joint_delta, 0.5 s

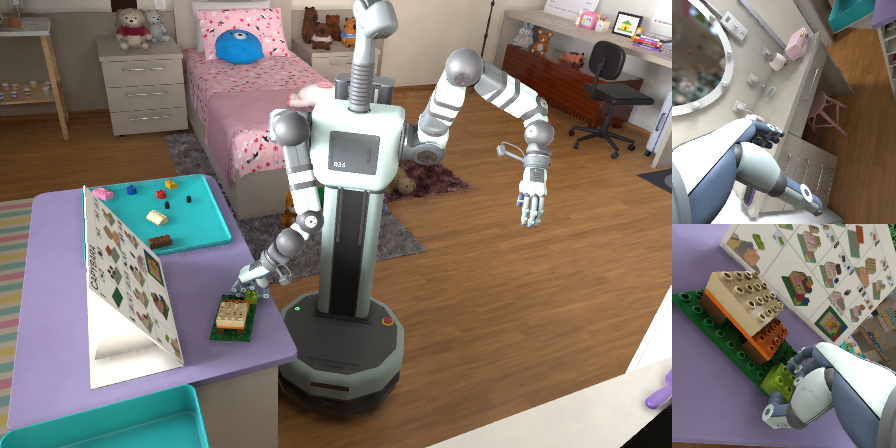R joints 117 -12 18 90 53 -24 79, 507 -203 791, 1 -1 -100, 11 -99 1, 16, tips 13 19 90, 15 59 92, 6 38 53, -9 36 47. L joints 154 3 -86 121 -71 -20 -37, 324 460 1040, 0 0 -100, -100 0 0, 81, tips 13 10 103, 18 -89 104, 3 -90 105, -11 -90 102. Torso joints 662. Base. Camera 1516 100 1688, -84 -8 -53, -14 99 6

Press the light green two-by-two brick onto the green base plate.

R514501504509502494497508t500494500i500506500m500500501r500500500 L501501498500499499498500 B500500500
